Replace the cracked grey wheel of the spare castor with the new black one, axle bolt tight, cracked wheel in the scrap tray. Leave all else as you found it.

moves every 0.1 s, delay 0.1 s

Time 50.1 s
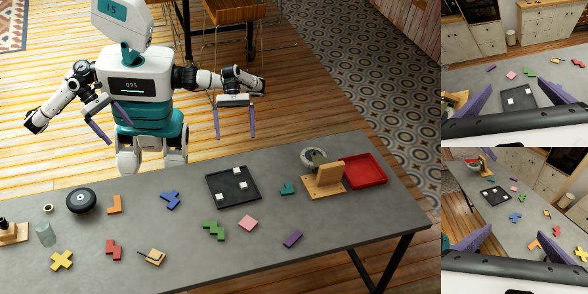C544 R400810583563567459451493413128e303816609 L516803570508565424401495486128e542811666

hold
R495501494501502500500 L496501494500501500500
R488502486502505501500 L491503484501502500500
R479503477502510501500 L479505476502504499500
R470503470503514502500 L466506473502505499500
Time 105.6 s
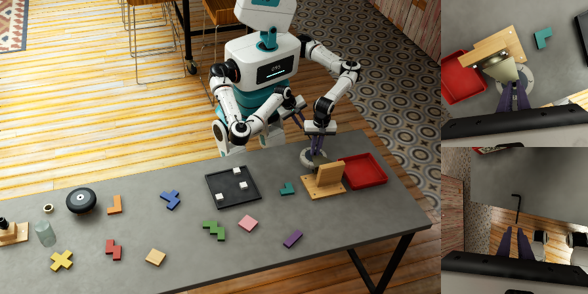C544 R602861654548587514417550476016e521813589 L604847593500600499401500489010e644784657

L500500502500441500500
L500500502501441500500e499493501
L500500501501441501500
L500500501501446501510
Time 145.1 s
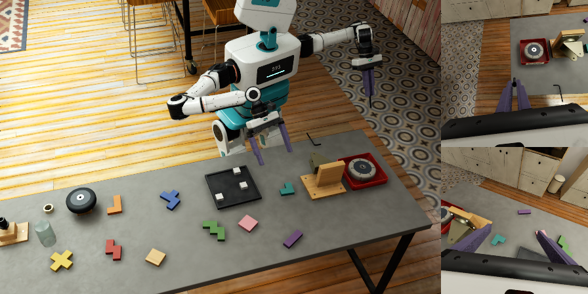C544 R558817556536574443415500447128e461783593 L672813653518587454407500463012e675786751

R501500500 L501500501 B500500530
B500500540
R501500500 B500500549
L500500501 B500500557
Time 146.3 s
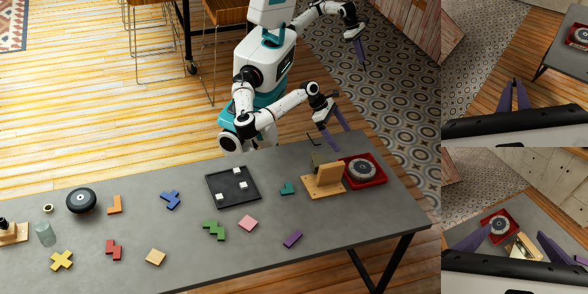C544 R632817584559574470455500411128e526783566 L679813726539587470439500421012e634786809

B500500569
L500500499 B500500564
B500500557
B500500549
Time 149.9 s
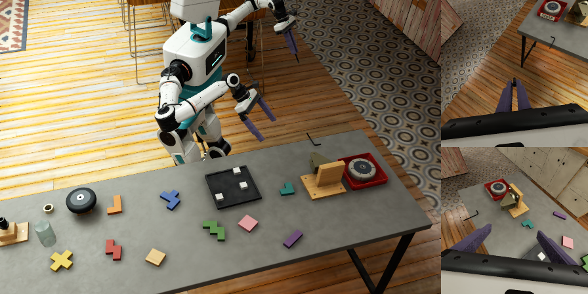C544 R546817593559574468452500412128e443783578 L598813733538587469437500423012e553786820

R500500500 B500500442
B500500452
B500500465
R501500501 B500500480
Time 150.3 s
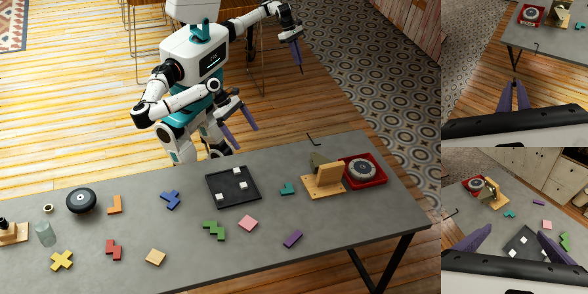C544 R528817583554574460440500420128e425783582 L599813714534587464427500432012e566786807

R502500501 L500500501
L500500502
hold
R500500500
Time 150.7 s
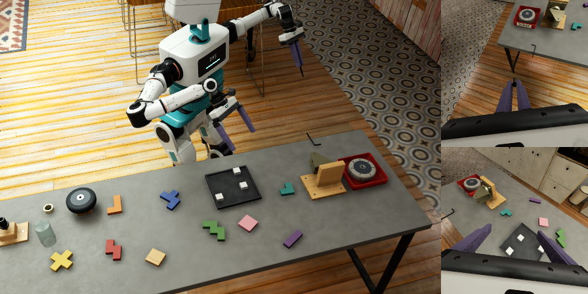C544 R525817581553574459438500421128e421783583 L599813711533587463425500434012e569786804

hold
hold
R487501497502504501500
R472503493505509502500
R458503488506514502500
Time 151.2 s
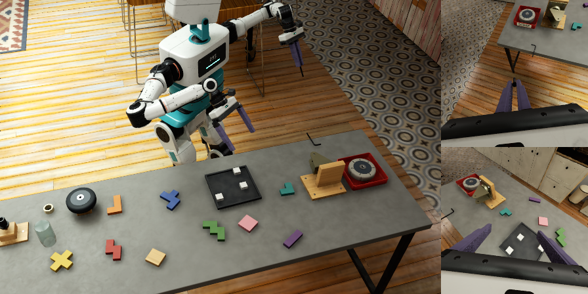C544 R523817581551575459437500423128e420783583 L600813711533587463425500434012e569786804

R449504486507517503500
R446505486508518504500
R445505485508519504500
R444505485506519503500
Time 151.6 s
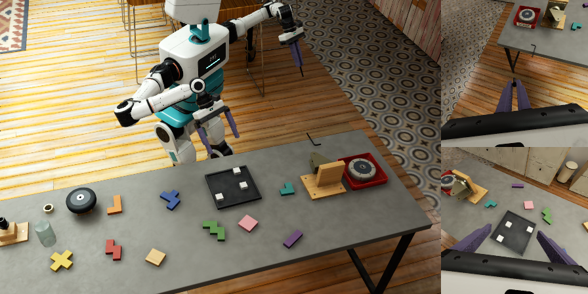C544 R499819575536582456418506443128e404786588 L599813711533587463425500434012e569786804

R444505485505519503500
R444505485505520504500
R445505486505520504500
R445504485504520504500
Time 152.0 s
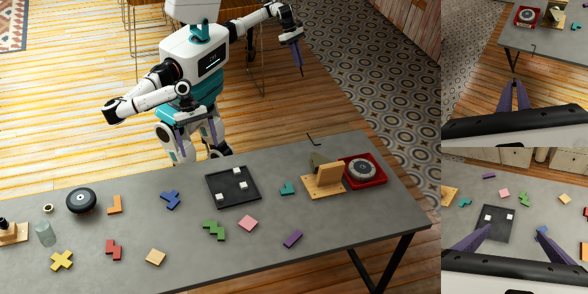C544 R478821569522587455406506466128e393789594 L599813711533587463425500434012e569786804

R444504485503521504500
R444504486502521504500
R445503486501520503500e481510519
R445503486500520503500e482511519
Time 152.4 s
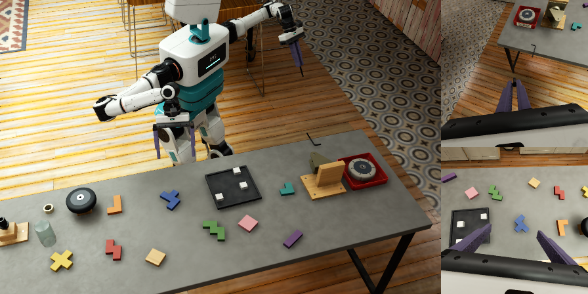C544 R450823562501590455400502501128e380793604 L599813711533587463425500434012e569787804

R444504486499520504500e483506519
R445504486499520504500e483496520
R445503486498520504500e481489523
R445502486497520504500e482483525 Le498498501
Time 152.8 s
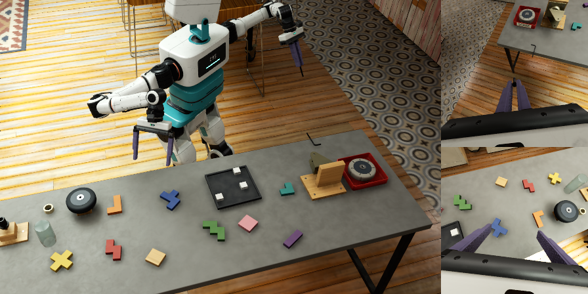C544 R426825556484589457405498531128e372793614 L599813711533587463425500434012e569786804

R444502486496520504500e485477525
R445502487496519504500e487474525
R446502487495519504500e491479520
R445502486494519504500e494487515
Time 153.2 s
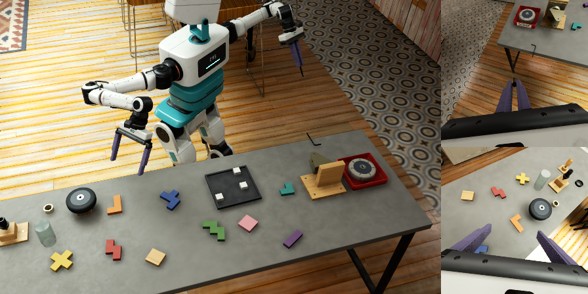C544 R401826550466585460419495558128e366783624 L599813711533587463425500434012e569786804

R445502486493519504500e496492511
R445503487493519504500e497496508
R448507488493518505500e498498505
R459519490494514504500e499500502
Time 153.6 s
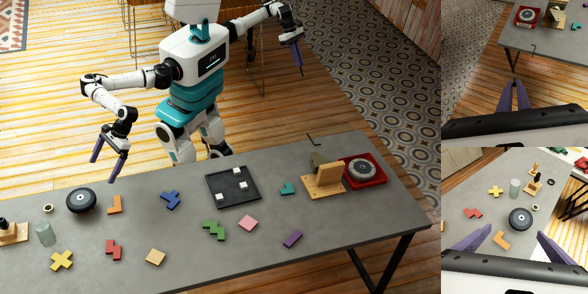C544 R376827545450579465440497580128e365781628 L599813711533587463425500434012e569786804

R473531493495508503500e500502500
R487536496497504501500e499503501
R497534499499501500500e501504497
R501525500
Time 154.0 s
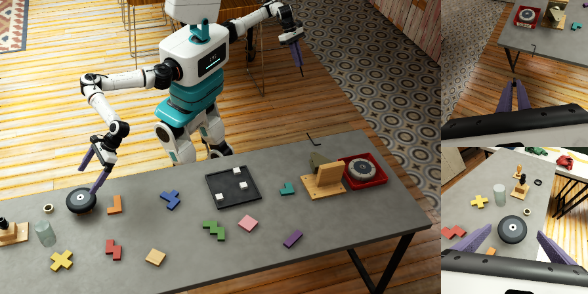C544 R366840542443575467450500586128e365782628 L599813711533587463425500434012e569786804

R502517501
R501508500
R501503500
hold
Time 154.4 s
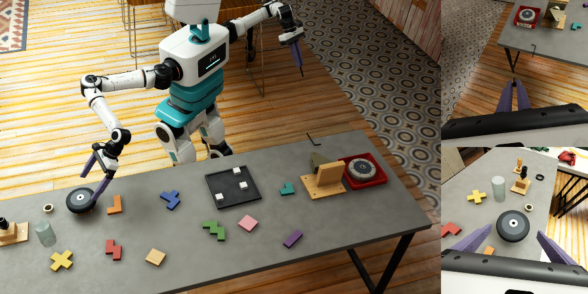C544 R366846542443575466449500586128e365782628 L599813711533587463425500434012e569786804

hold
hold
hold
R496505497
R493512494
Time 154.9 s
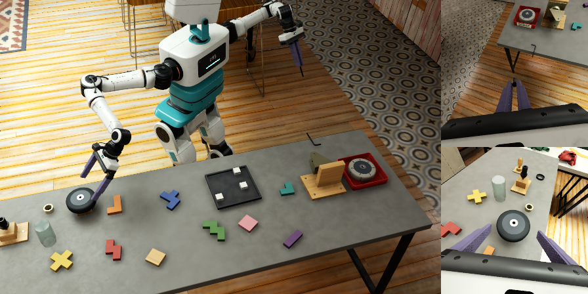C544 R366847542444575466449500586128e365782627 L599813711533587463425500434012e569786804

R490517492
R488518491
R488517491500499500500
R489515493
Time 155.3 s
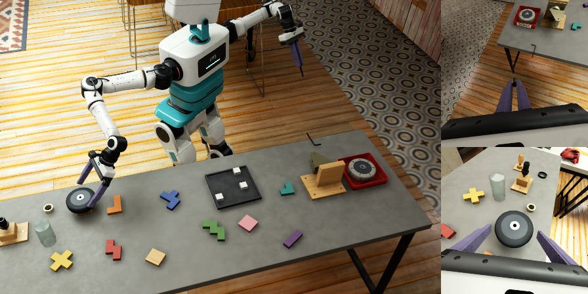C544 R362854538444576467449500586128e366782625 L599813711533587463425500434012e569786804

R490513494
R491511495500500500500
R494508496
R497505498
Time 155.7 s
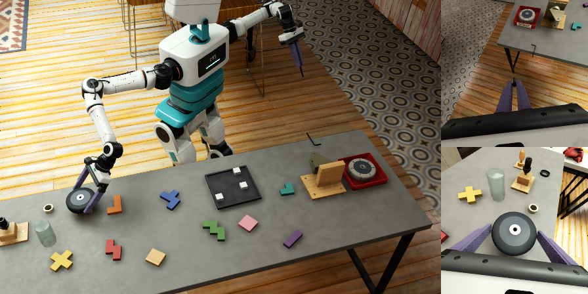C544 R357860536444576467449500586128e367783623 L599813711533587463425500434012e569786804

R498502499
hold
R500500500
R500500500500500500460
R500500500500500500460
R500500500500500500460
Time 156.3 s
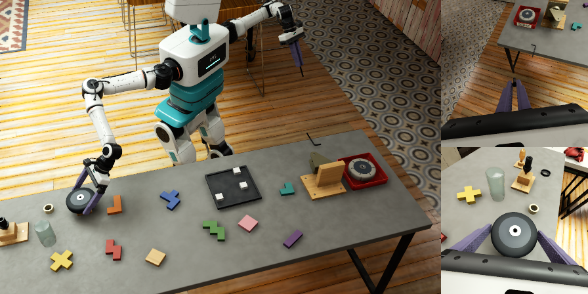C544 R357860535444576466449500586128e367783623 L599813711533587463425500434012e569786804

hold
R500500500500500500460
R500500500500500500490
R500500500500500500490
R500500500500500500490
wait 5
R500495500
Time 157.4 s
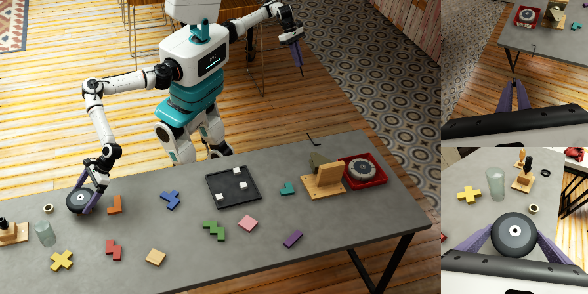C544 R357860535444576466449500586119e367783623 L599813711533587463425500434012e569786804

R500488500e498503503
R500475500
R501464501
R502454502
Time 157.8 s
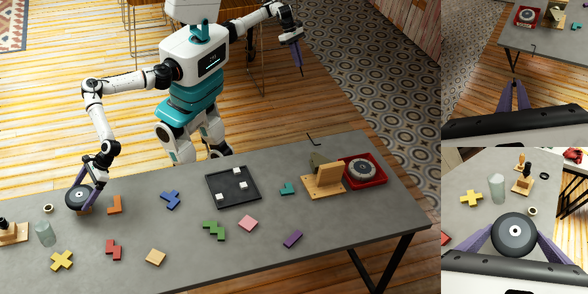C544 R357853535444576467448500586119e366784625 L599813711533587463425500434012e569786804

R506450504500499500500
R518458511502495499500
R532471518505490498500e496498510
R541485524506488498500e496501509
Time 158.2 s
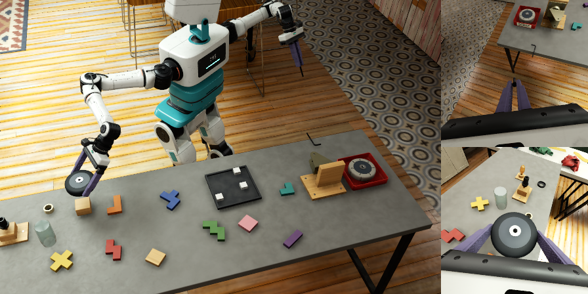C544 R363835539447578465444499583119e365780629 L599813711533587463425500434012e569786804

R546496526507487497500e497501507
R547500527507486497500e497500507
R547501528506485497500e498500506
R548501528506485497500e499502502
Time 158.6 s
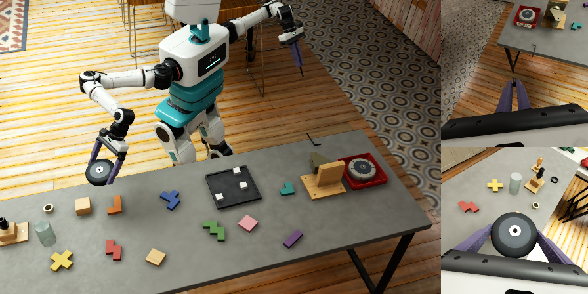C544 R382832550458583463428494569119e363780633 L599813711533587463425500434012e569786804

R548501528506486496500e500505498
R549501527505485496500
R548501528505485497500
R549500526504484497500
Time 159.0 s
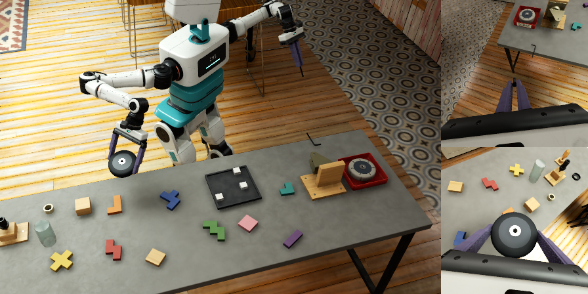C544 R406833564472588462412493548119e363782632 L599813711533587463425500434012e569786804

R551501522504484496500
R553501513504483496500e512506473
R556500505503483497500e516509464
R557500502502484497500e522509460
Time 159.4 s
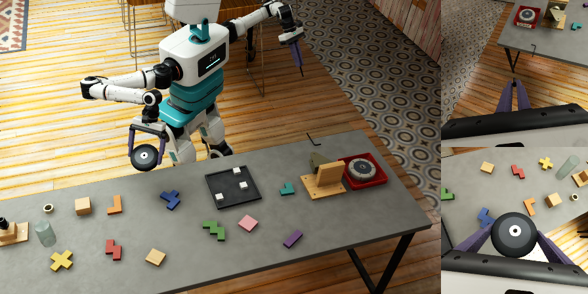C544 R428833570486591461403495524119e368784621 L599813711533587463425500434012e569786804

R556500504502484497500
R555499507501485497500
R554499510500486497500
R553499512500487497500
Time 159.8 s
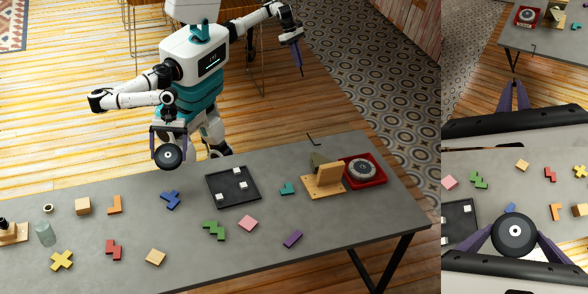C544 R450833572497592461400498504119e377786608 L599813711533587463425500434012e569786804

R552499515500488497500
R551499518500488497500
R550499521500488497500
R549498523499488497500
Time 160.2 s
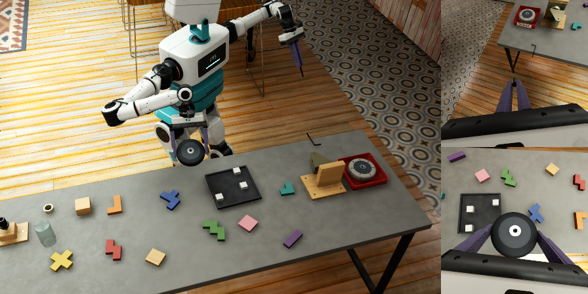C544 R475834580509592461402502483119e399792590 L599813711533587463425500434012e569786804

R548498525499489497500e548507480
R546498529499489498500e550505483
R544498531499488498500e548503487
R542499534498488497500e547495492
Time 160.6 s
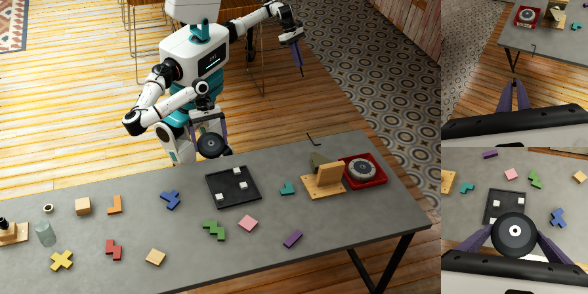C544 R494833590517591462405504468119e416795584 L599813711533587463425500434012e569786804

R541498536498488497500e543486495 Le500500500
R538498538498488497500e542481498
R536498540498487497500e543486501
R534498542497486497500e545485505
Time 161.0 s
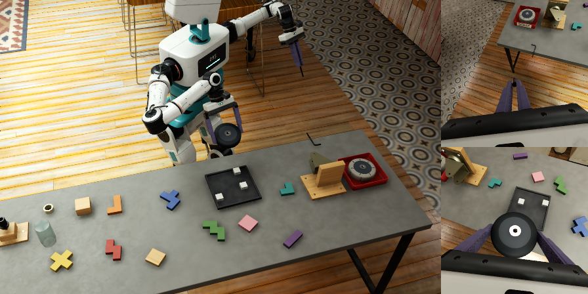C544 R512833606527589463413506451119e436790581 L599813711533587463425500434012e569786804

R533498542496486496500e544485508
R532498543496485496500e543487511
R531498545495483496500
R530497546493481495500
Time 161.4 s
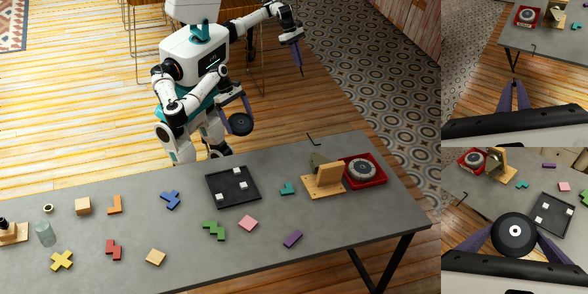C544 R528833627542584465429506430119e462783586 L599813711533587463425500434012e569786804

R529497544492480495500
R530497536493483495500
R531497527495487496500
R525498518497491497500
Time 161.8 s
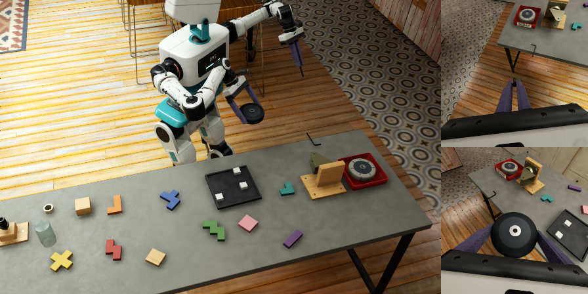C544 R542832643555577469449501414119e477783594 L599813711533587463425500434012e569786804

R516498510498495498500
R507498504499498499500e504495504
hold
hold
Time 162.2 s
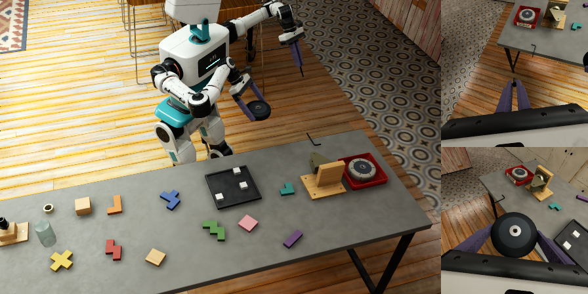C544 R546832646558576470454500411119e480782596 L599813711533587463425500434012e569786804

hold
R500499500 B500500501
B500500508
B500500520
L500500501 B500500535
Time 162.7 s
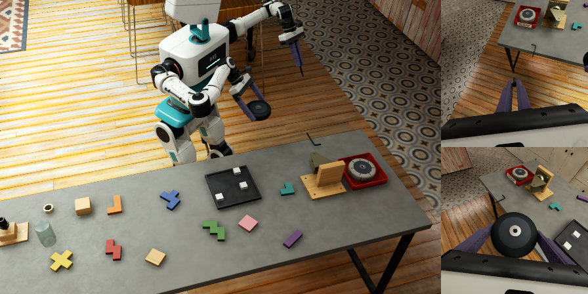C544 R547832646558576470454500411119e481782596 L599813712533587463426500433012e568786805

L500500502 B500500548
R500499502 B500500558
R500499502499499499500 B500500565
B500500570
